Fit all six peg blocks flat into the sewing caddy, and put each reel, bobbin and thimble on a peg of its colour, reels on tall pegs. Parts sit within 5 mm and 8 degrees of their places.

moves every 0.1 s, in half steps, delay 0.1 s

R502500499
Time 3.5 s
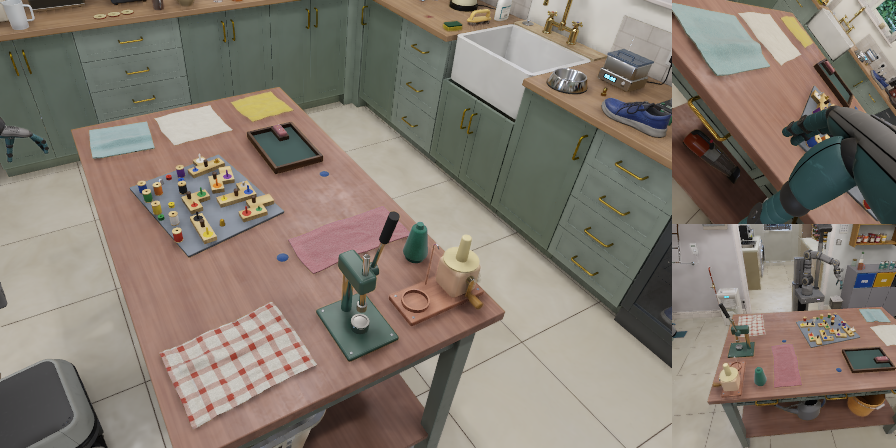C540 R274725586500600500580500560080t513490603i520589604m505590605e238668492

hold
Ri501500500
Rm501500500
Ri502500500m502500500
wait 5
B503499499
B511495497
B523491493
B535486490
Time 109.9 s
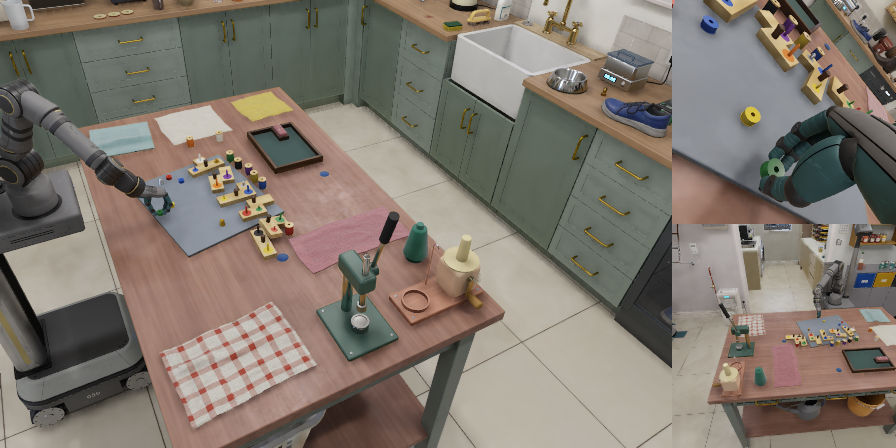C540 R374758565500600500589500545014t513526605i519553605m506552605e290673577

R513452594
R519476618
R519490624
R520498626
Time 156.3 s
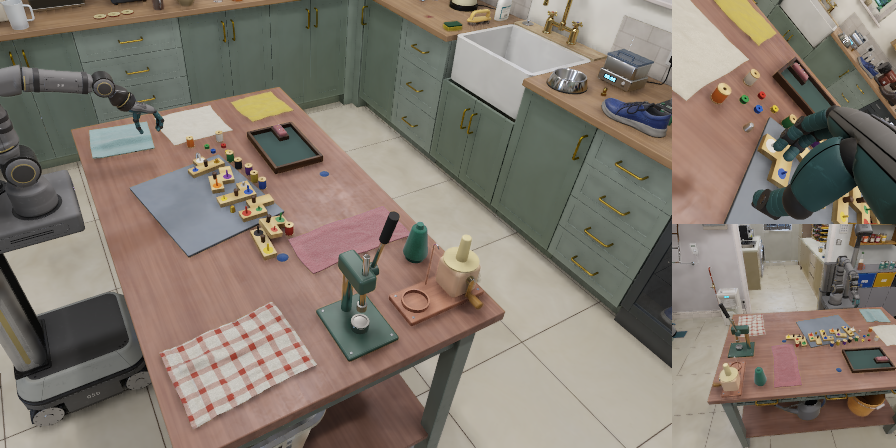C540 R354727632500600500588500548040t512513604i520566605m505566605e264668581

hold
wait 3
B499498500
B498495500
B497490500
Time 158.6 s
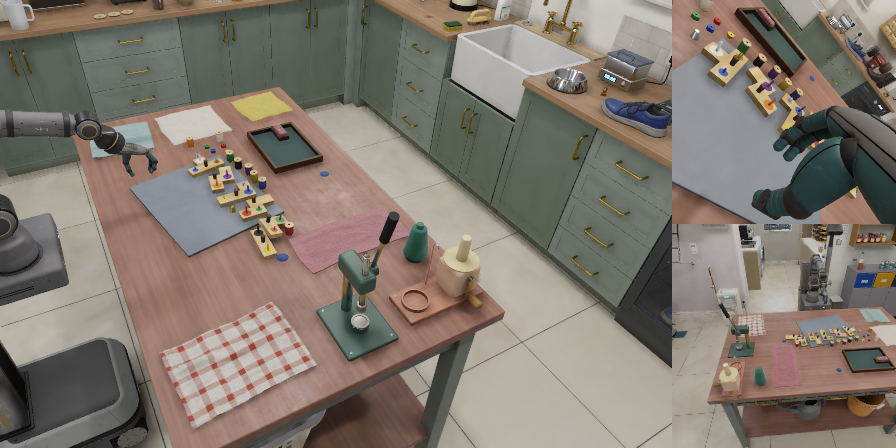C540 R365727568500600500587500549040t512513604i520566605m505566605e275668520

B477434500
B476432500
B476431500
B475430500
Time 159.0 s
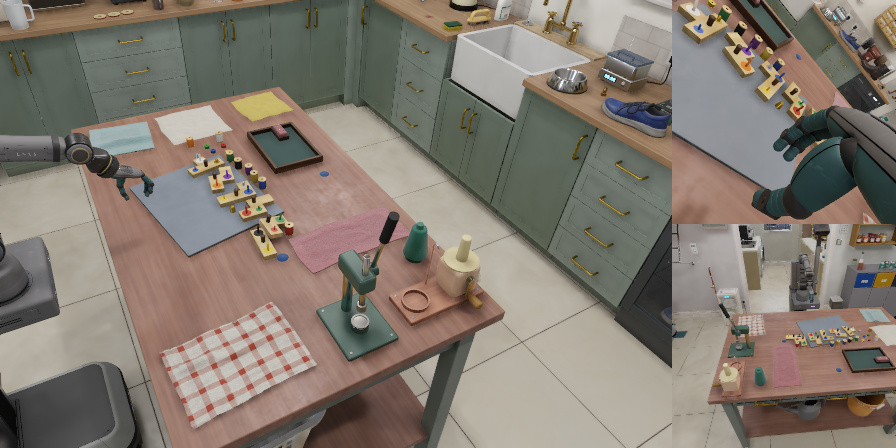C540 R370727539500600500587500549040t512513604i520566605m505566605e279668491

B475428500
B474427500
B474426500
B474426500
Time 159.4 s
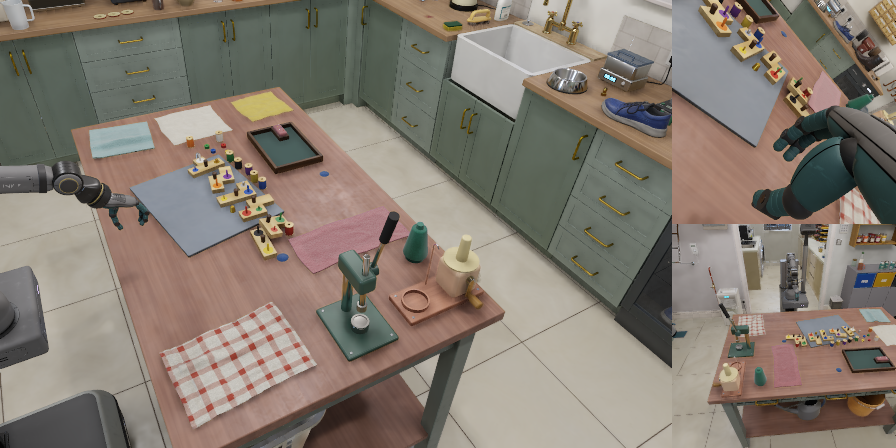C540 R375727508500600500587500549040t512513604i520566605m505566605e285668460

B474425500
B473425501
B473425501
B474426500
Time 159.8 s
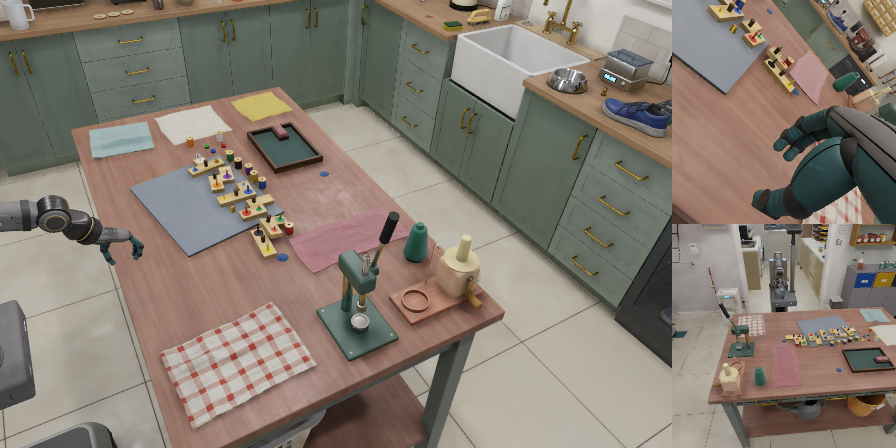C540 R381727475500600500587500549040t512513604i520566605m505566605e290668427

B474426500
B474427500
B475428500
B475429500
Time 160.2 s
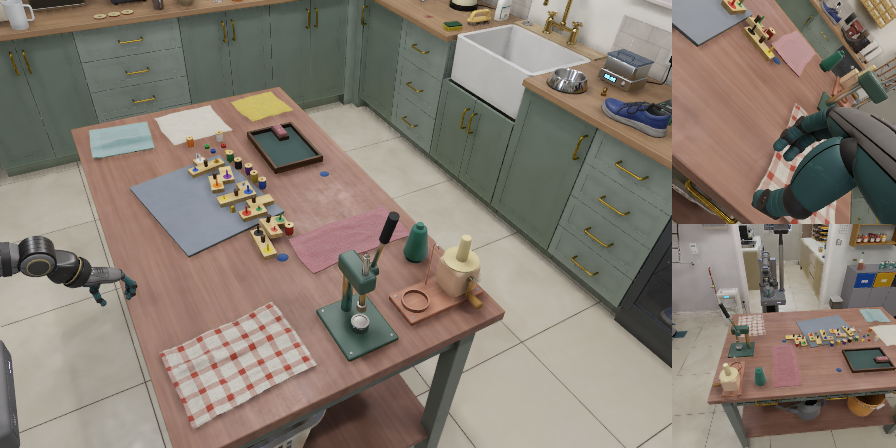C540 R386727443500600500587500549040t512513604i520566605m505566605e296668395

B476431500
B476432500
B477434500
B477436500
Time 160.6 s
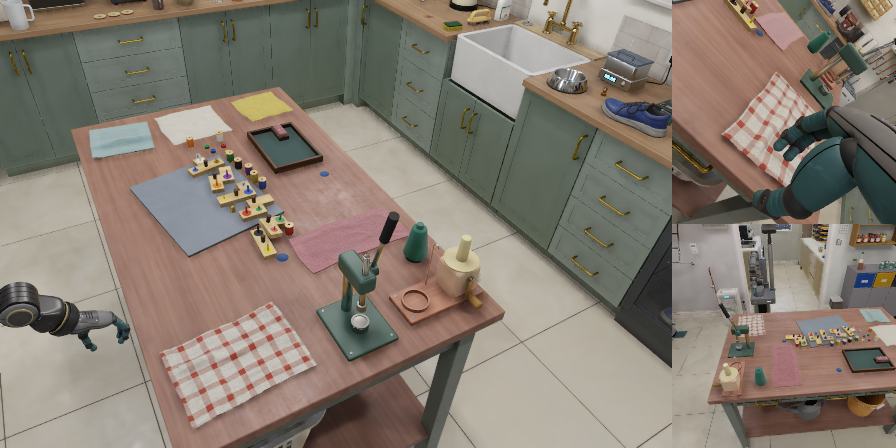C540 R391727413500600500587500549040t512513604i520566605m505566605e301668365

B478439500
B479441500
B480444500
B481446501
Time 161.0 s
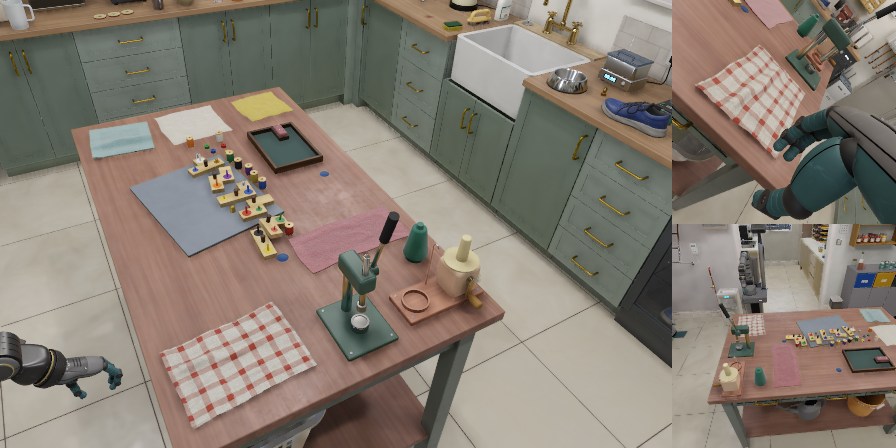C540 R396727386500600500587500549040t512513604i520566605m505566605e306668338

B483449501
B484452500
B484456500
B485459500
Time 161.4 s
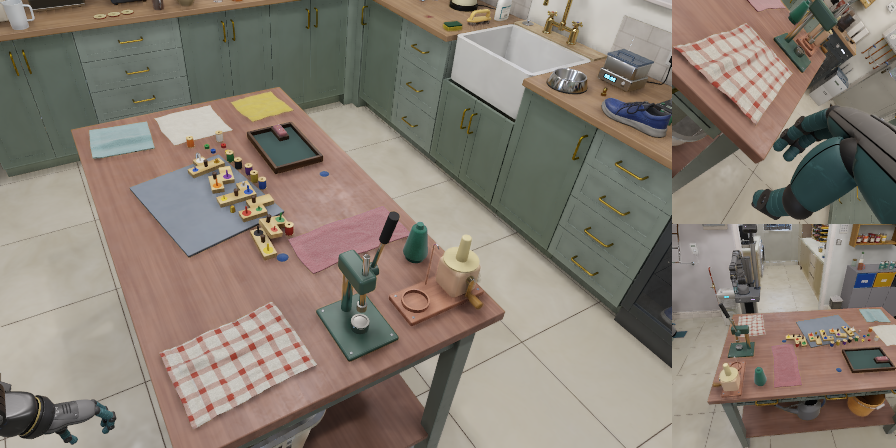C540 R400727365500600500587500549040t512513604i520566605m505566605e310668315

B487463500
R503500501 B488466500
B489470500
B491474500
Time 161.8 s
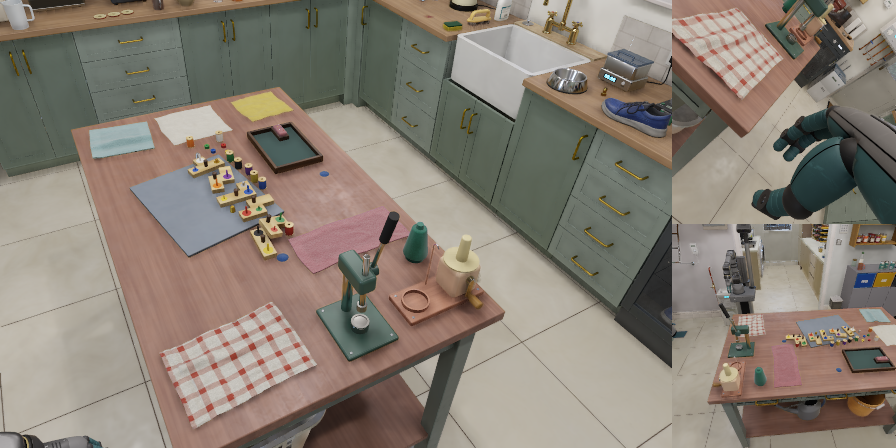C540 R402727349500600500587500549040t512513604i520566605m505566605e312668299

B493478500
B494482500
B495486500
B496490500
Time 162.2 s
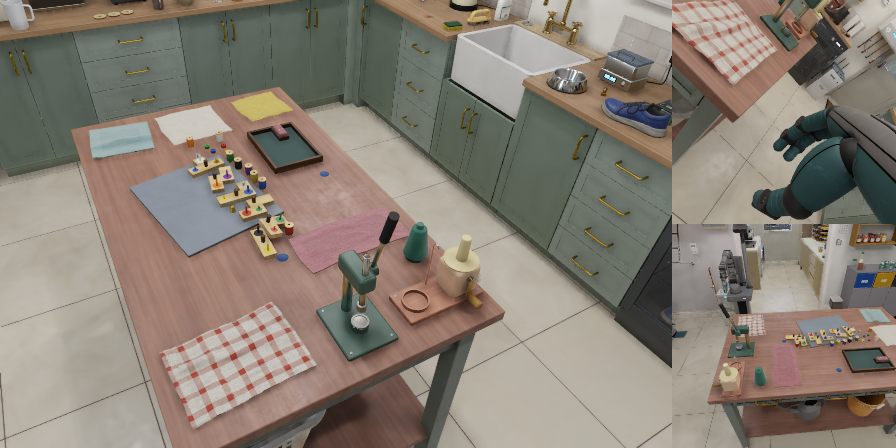C540 R404727340500600500587500549040t512513604i520566605m505566605e314668289

B498494500
B499497501
B500496503
B500492507
